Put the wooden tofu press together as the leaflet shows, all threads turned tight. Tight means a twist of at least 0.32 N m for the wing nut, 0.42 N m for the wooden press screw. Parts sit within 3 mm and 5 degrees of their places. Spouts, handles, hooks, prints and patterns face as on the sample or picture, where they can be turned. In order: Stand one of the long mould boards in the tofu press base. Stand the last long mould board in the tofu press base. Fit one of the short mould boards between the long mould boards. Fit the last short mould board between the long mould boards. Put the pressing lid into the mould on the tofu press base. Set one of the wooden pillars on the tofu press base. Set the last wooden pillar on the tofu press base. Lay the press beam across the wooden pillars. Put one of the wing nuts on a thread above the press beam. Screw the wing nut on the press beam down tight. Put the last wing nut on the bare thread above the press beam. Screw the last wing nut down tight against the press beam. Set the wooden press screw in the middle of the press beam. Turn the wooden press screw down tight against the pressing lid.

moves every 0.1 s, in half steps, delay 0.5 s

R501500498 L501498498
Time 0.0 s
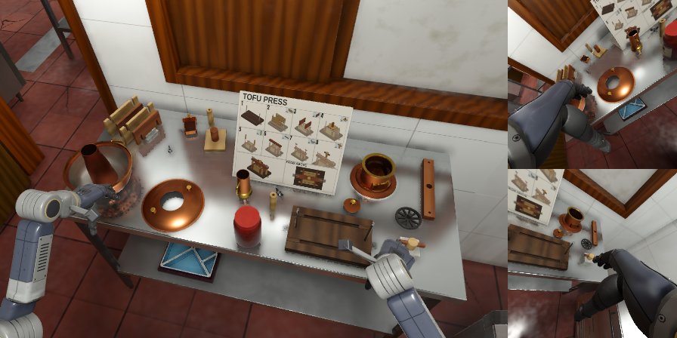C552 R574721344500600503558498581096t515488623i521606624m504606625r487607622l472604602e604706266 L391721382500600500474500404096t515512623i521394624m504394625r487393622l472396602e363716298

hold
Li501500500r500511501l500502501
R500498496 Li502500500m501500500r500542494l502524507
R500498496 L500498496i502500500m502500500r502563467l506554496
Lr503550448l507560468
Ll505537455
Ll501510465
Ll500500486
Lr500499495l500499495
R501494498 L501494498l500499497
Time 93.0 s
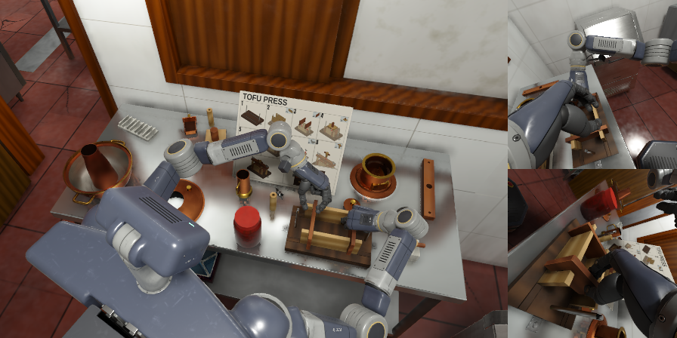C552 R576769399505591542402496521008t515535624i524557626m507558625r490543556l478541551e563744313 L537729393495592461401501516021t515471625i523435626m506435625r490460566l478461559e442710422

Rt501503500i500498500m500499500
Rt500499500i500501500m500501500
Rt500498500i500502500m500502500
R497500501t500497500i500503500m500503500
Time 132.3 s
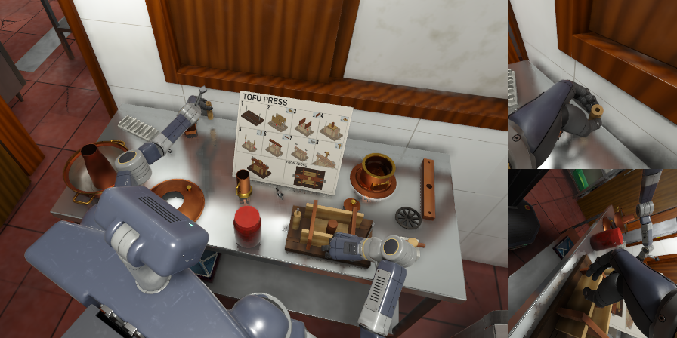C552 R556763378499591542400496505021t515529624i524565626m507565625r490541565l479539559e563747293 L443765542552568551570500429018t515470625i524437625m506437625r490459557l479459552e399726426

R479492529500492500500
R490494513
hold
hold
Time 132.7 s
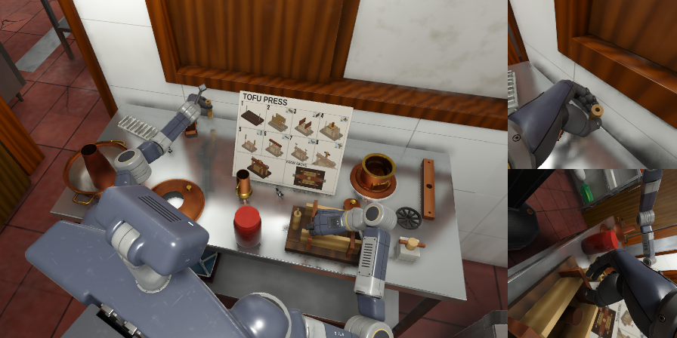C552 R546760393493591541400496492021t515529624i524565626m507565625r490541565l479539559e566742306 L443765542552568551570500429018t515470625i524437625m506437625r490458556l478458551e399726426

R500500496 Lt501491498r500499500
hold
hold
B501498502
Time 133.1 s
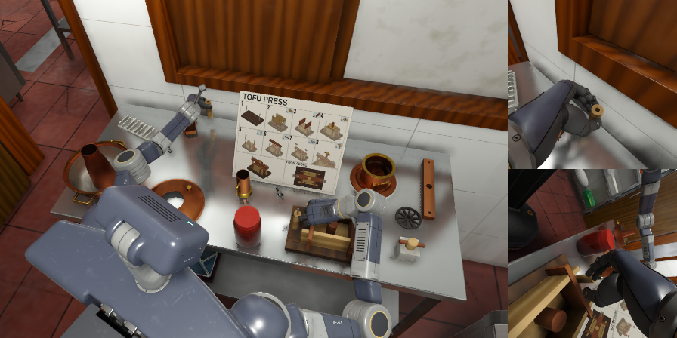C552 R542759399491591541401496487021t515529624i524565626m507565625r490541565l479539559e565739315 L443765542552568551570500429018t515470625i524437625m506437625r490458556l478458551e398726426

B503490506
B506479512
B510468518
B513459523
B516451527
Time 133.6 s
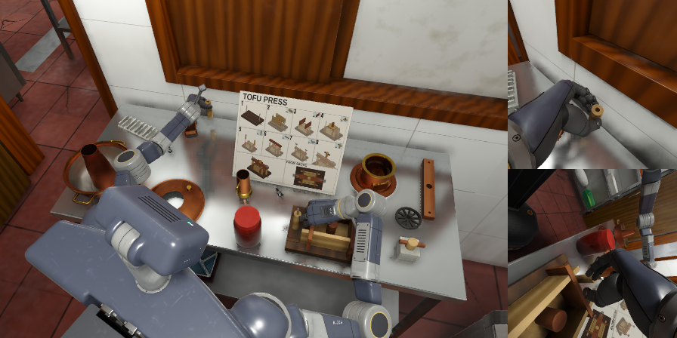C552 R543759399491591541401496487021t515529624i524565626m507565625r490541565l479539559e566740315 L443765542552568551570500429018t515470625i524437625m506437625r490457557l478458551e398726426

B518445531
B519441534
B520439536
B520439536
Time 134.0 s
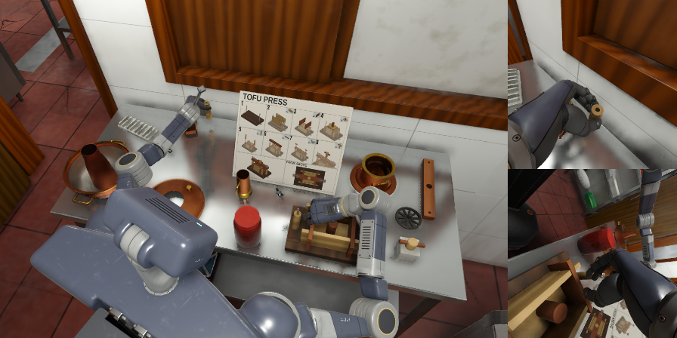C552 R547759400490591541401496483021t515529624i524565626m507565625r490541565l479539559e573740317 L442765540551568553573500431018t515470625i524437625m506437625r490457557l478458551e403726423

B520440535
B519443533
B517448530
B514455526
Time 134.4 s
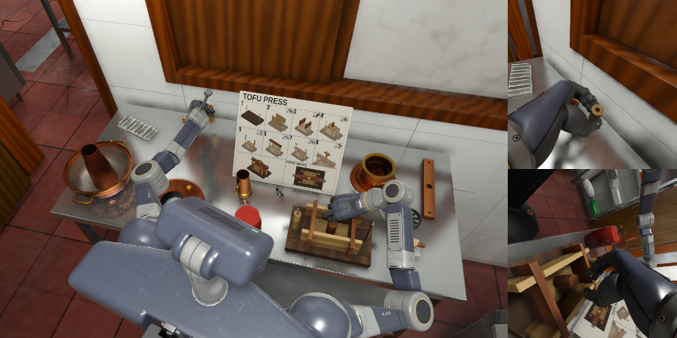C552 R563759404486591539403496475021t515529624i524565626m507565625r490541565l479539559e596740324 L446765533545568557578500438018t515470625i524437625m506437625r490457557l478458551e417726413

B511464521
Lt502491497i499504499 B509474516
B505484510
hold
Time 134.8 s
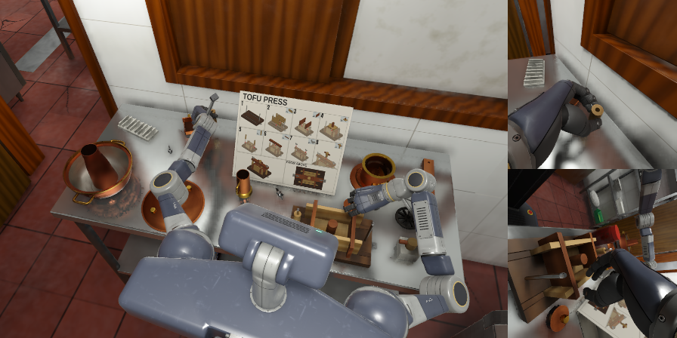C552 R580759411482591538407496464021t515529624i524565626m507565625r490541565l479539559e621740334 L449765527539568562585500447018t515470625i524437625m506437625r490457557l478458551e433726404

hold
hold
hold
hold
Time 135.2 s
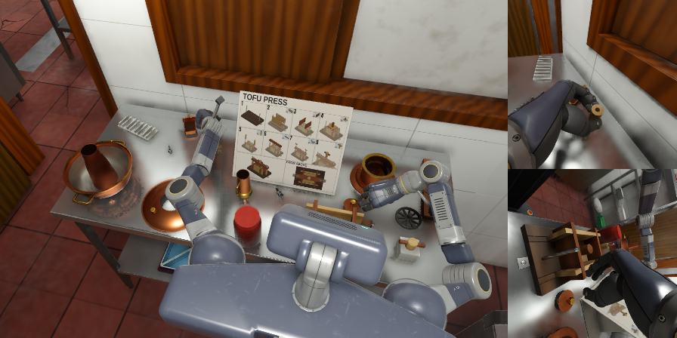C552 R590759415479591536409496458021t515529624i524565626m507565625r490541565l479539559e636740342 L452764522534568565588500453018t515470625i524437625m506437625r490457557l478458551e443726399

hold
hold
hold
hold
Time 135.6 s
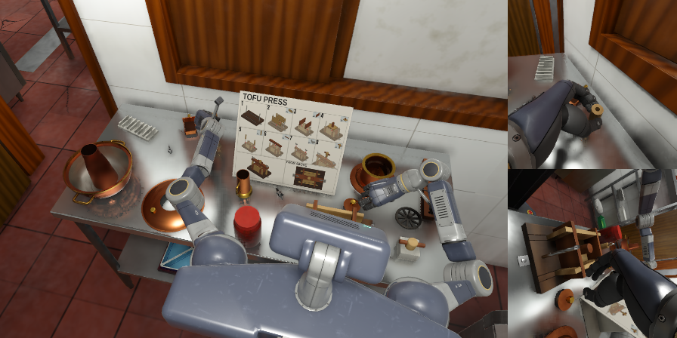C552 R590759416479591536410496457021t515529624i524565626m507565625r490541565l479539559e637740343 L451765522534568565588500453018t516470624i524436625m506437625r490457557l478458551e444726398

R506500501497512501500t500495500i500505500m500505500 L500480496
R515504506495524502500t500487500i500513500m500513500 L502462497
R521506507494532503500t500485500i500515500m500515500 L503444495
R523506508493534505500 L504432493500502500500
